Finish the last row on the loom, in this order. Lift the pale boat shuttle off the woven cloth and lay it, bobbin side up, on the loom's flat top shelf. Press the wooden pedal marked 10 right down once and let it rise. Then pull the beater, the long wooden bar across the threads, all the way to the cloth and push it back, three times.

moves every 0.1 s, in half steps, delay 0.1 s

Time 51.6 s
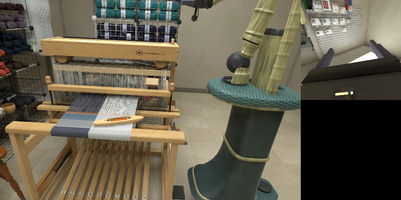C523 R525478503416507447554519418110e637452491

hold
R493504502502498501500
R484510503504494499500
R466524507508490496500
R445540511514484496500
R433556510518478496500
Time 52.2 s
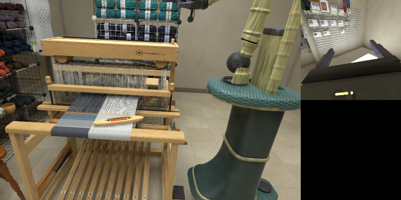C523 R520482504419511442559522422110e631451494

R428568511520474497500
R436570507522472499500
R446568502523474500500
R457562496526476499500
R467554493527478501497
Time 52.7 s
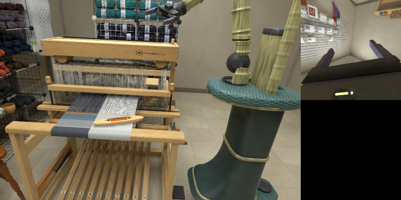C523 R503500506436527428576534445110e603451508

R471552492529478502500
R476550489529478502497
R481548487528478504500
R486546486528480504500
R488546485529480502500
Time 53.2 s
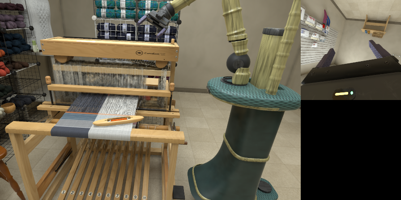C523 R496514503451546426584547474106e589455513

R490544486528480504500
R493542485528478504500
R495540485528478504497
R495538483528480506500
R495538485528480506500
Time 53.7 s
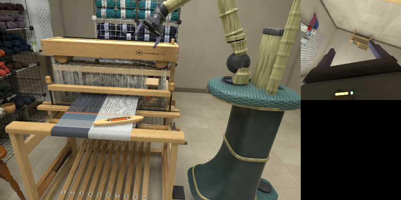C523 R493526499464564432585553505103e582458512

R496538486530478506500
R496538486530478506500
R497538484528478506500
R497538484528478506500
R496538486527478507500
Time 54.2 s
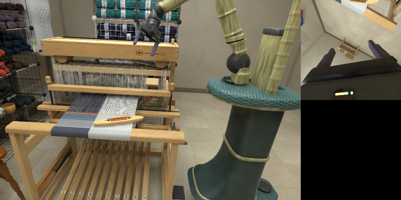C523 R492537495473579445577552537103e578459509

R496538488527478507497
R496538488527478507497
R494538487525476507500
R494538487525476507500
R493538489525476507500
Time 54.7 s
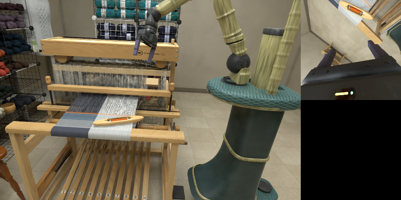C523 R490548492478590461562543565100e574461504

R494540487525476507500
R493542489525474509500
R491542490525474509500
R491542490523474508497
R489544488523474508497
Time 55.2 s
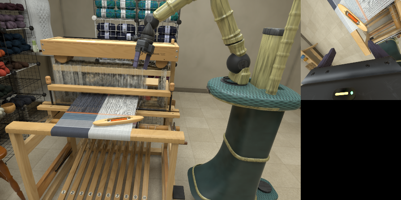C523 R488560488479595478541529586099e569463499

R487546489523474508500
R486550491520472509500
R486550491520472509500
R484554492521472507500
R480558491521472507497
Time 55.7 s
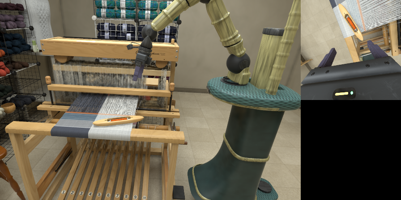C523 R484573486476597492515512598097e562468494

R477566492518470509497
R477572492518470509500
R473580493516472508500
R467590493514474507500
R465592496513478505500
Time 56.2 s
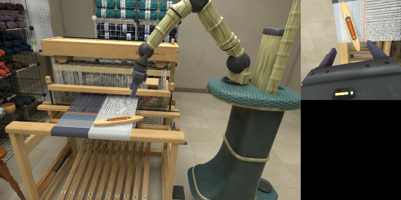C523 R477594483470595501486495599094e550478487

R467586497509484503500
R475566498505490504500
R485544501503494503500
R495522502
hold
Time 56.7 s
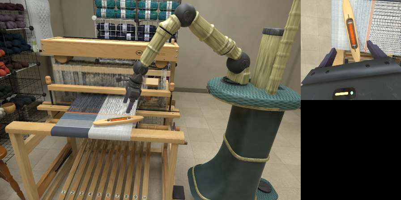C523 R471612483468595503475488596094e538494483

R500500500500500500500
hold
R500500500500500500497
R497504501
R493512502500500500496
R484528503
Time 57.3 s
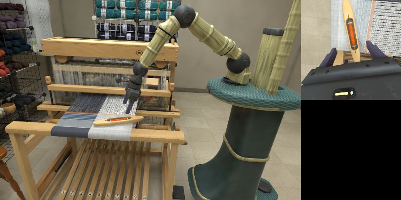C523 R470613483467594503475488596088e537495483

R475546506500500500496
R470556506
R471558505500502500496
R475556504
R480554503
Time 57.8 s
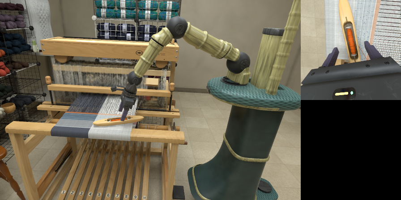C523 R463627484468595504476488596080e531507484

R484544503
R489530500
R494516500
hold
hold
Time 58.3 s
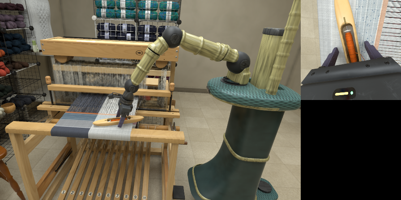C523 R460636485468595504476488596080e526518484

R502498501500500500460
R502500501500500500460
R500500500500500500460
R500500500500500500464
R501498498
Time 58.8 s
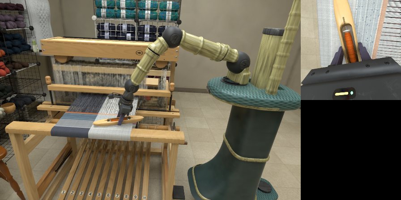C523 R460636485468595504476488596044e526518484

hold
hold
hold
hold
hold
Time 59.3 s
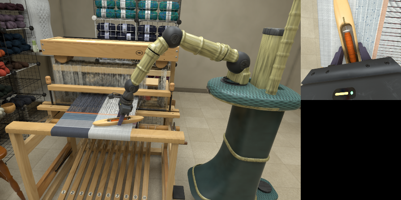C523 R460636485468595504476488596044e526518484

hold
hold
R500484500
R500468500
R502442501
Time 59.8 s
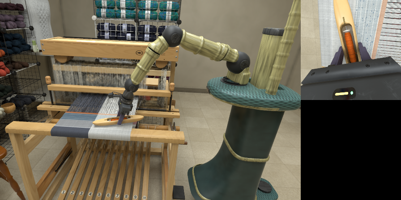C523 R460634485468595504476488596044e527517484

R501420503
R502402507
R506396513498502499500
R511396523497504501500
R513398534497506501500
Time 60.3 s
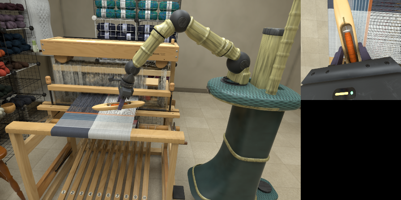C523 R460610487467594503477489597044e534500487

R516402546496508499500
R517406548496510501500
R516406550496510501500
R519406549497508501500
R516406550497508501500
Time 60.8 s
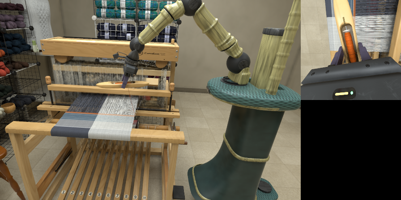C523 R465584499467594503485492598044e546482496

R516406550496508499500
R516406550496510499500
R516406550496510501500
R519406549496508501500
R519406549497508501500
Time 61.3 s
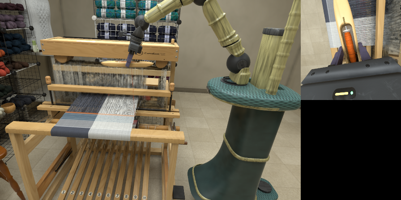C523 R470558513467594502493495600044e559470504

R517408553497508501500
R518410557496508501500
R520418564496508501500
R521426573497508501500
R520436581497506501500
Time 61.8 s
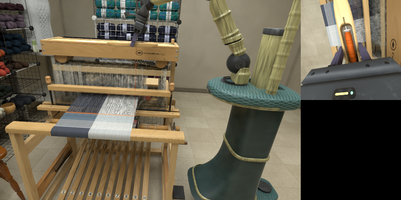C523 R475534530466594502501499600044e570463509

R522448588498506499500
R523462597
R522474601500502500500
R523488603499502502500
R522496605
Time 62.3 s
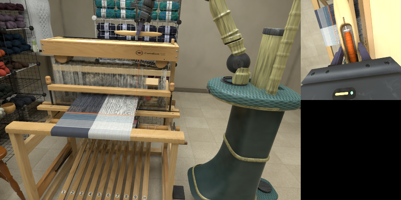C523 R482522555466594502504500600044e573463519

R522500605
R521504603
R520508600
R516514593
R508528568
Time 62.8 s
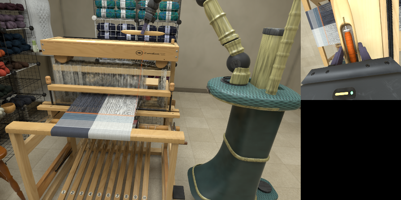C523 R488524584466594501505500600044e571469533

R497544544
R488552521
R485554512
R487544506
R492530504
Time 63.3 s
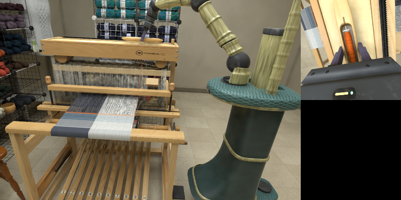C523 R486537593466594502505500600044e567476541

R497514501
hold
hold
R501502498500500500526
hold
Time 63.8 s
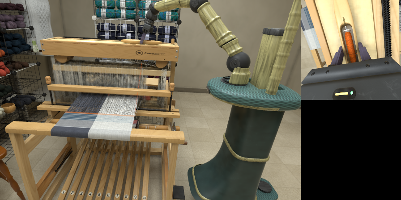C523 R486539594466594502505500600045e566477542

hold
hold
R500496500
R502486501
R508472501499500504500
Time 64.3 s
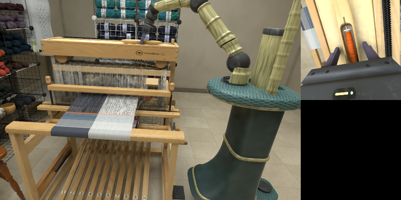C523 R486540593466594502505500600070e566477542

R522448499495504507500
R535428496492506512500
R553426493488512517500
R567436490481518517495
R572448487480522516500
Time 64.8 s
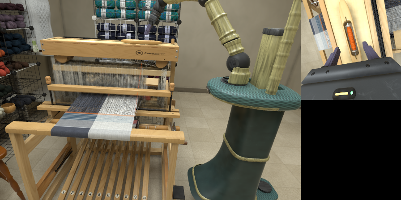C523 R495523592456590498512508599069e576469539

R573456485480526516488
R572462483478528514500
R570468482479528512488
R568474481482528509500
R564476480483530507488
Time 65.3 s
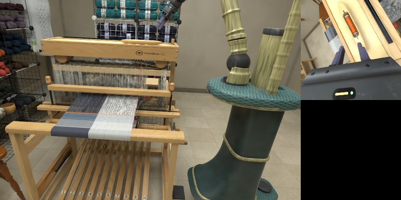C523 R515513588443582495534530589041e595458530

R562478479483532507500
R560484481483532505490
R555488481484532503500
R551492482485532501493
R548496483485532501500
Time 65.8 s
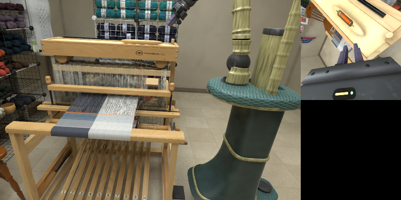C523 R530508583438578500555543572019e607452516

R543498486485532499496
R540502489485534499500
R537506492486534497495
R534508495486532497500
R529512495487532495500
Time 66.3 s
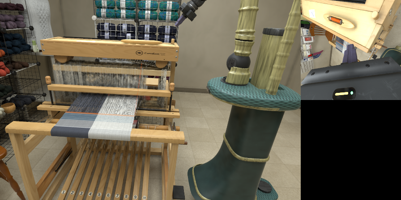C523 R542509579440579510575552541000e615450505

R525516500487534495500
R523518502487534495500
R520522503485532495500
R520522505485532495500
R518524504487532493500
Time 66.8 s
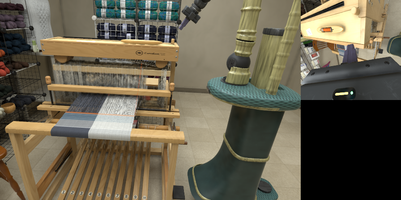C523 R549514579447583517585552508000e618450501

R518524504487534493500
R518524502487534495500
R519526500487532495500
R519526500487534493500
R520526498487534493500
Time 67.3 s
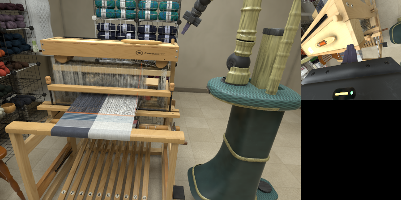C523 R554520579457588522585547475000e618450501

R520526497487534493500
R521524495489532494500
R512514496492518497500
hold
hold
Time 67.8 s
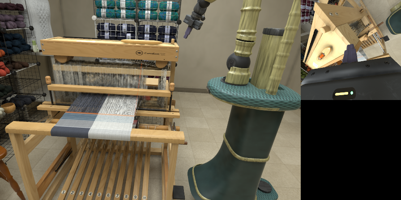C523 R558526578467592523577540451000e617450500

R500500500500500500500
R503502499500504500500
R511510498495516496500
R519520494491528495500
R522526491489532494500
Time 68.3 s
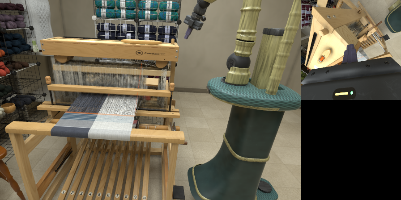C523 R560528578470593523573538443000e617450501

R525528488489534494500
R526526486489534494500
R526526486489534494500
R528526487489534494500
R529526485487534493500
